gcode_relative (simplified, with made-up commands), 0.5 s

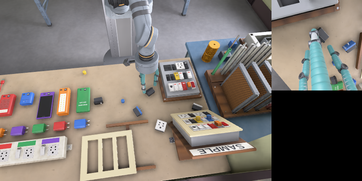R 646 81 47, 10 6 -99, 86 50 12, 66. Base. Camera 1081 -36 773, -49 7 -87, 13 99 1

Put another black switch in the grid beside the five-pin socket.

G91 G1 X0.1 Y-0.4 Z-23.9 A0.4 B0.1 C0.5 S43.3
